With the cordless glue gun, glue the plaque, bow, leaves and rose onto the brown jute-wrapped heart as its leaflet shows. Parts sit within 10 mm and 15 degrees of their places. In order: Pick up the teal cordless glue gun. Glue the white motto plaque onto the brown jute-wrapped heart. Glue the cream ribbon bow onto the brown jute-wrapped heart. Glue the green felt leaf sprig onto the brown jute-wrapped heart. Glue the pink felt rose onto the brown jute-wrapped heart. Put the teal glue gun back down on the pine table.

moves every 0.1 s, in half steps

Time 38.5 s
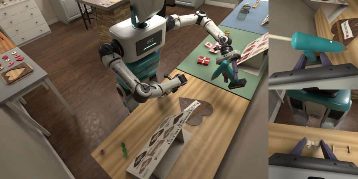C549 R534725433464587534569500572063e498647371 L634674406496547412448574542048e614632537

R500452500
R498446500
R500458500
R500474500
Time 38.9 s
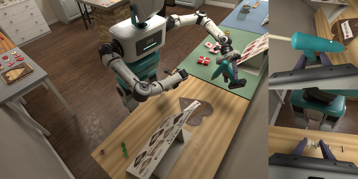C549 R534715433464587534569500572059e498641368 L634673407496547412448574542048e614632537

R498484500
R500490500
R500494500
hold
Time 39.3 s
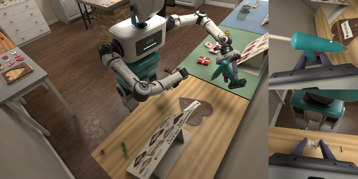C549 R534713433464587534569500572059e498640368 L634674407496547412448574542048e614632537

hold
hold
R502500500500512500500 L490506483
R506500499500524500500 L478514464
R510500497502534500500e474496479 L466522447e514522460
